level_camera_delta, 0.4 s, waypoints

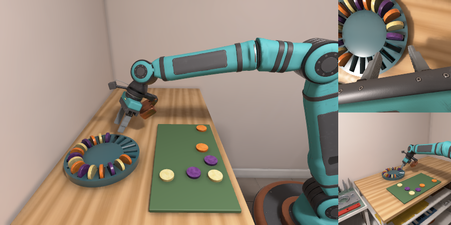R -186 374 631, -46 87 -20, -42 -1 91, 58. Base. Camera 455, 1 45 89, 100 -1 0

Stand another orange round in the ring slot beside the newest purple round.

R554492518515449480500
